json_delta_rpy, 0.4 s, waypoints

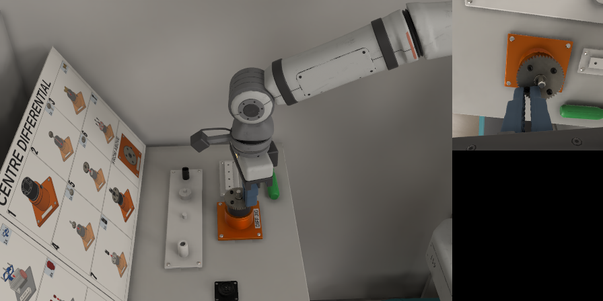R 562 -23 78, 0 1 -100, 23 -97 0, 6. Base. Camera 595 675 794, 1 -76 -65, -100 0 -2

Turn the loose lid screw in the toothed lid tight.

{"arm": {"position": {"x": -0.1, "y": 4.3, "z": 0.7}, "rotation": {"roll": 0.0, "pitch": 0.0, "yaw": -36.8}, "grip": 0.00}, "base": {"forward": 0.1, "left": 0.0, "turn_left": 0.0}}
